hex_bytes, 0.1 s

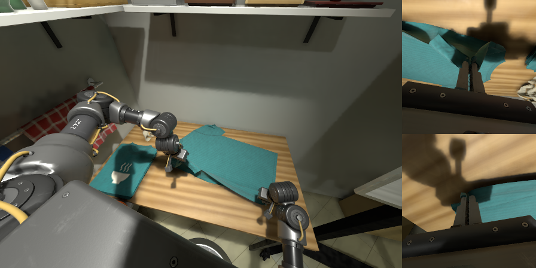R 323 718 226, 7 99 15, -92 1 39, 4. L -106 602 400, 12 95 28, -92 0 40, 4. Base. Head 23 46. Camera 776, 0 72 70, 100 0 0

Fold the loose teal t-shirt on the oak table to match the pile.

8078047FA7F97EC868FFF800800800800800800F21800800800800800
